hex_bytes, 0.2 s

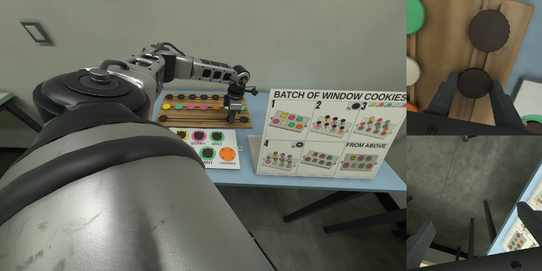R 306 99 -61, 0 100 0, -54 0 84, 110. L 133 472 510, 0 100 0, -4 0 -100, 43. Base. Head 57 50. Camera 500, 0 77 64, 100 0 0

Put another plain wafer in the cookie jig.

8008008008008008000007BC843736800800800A95800800800800800
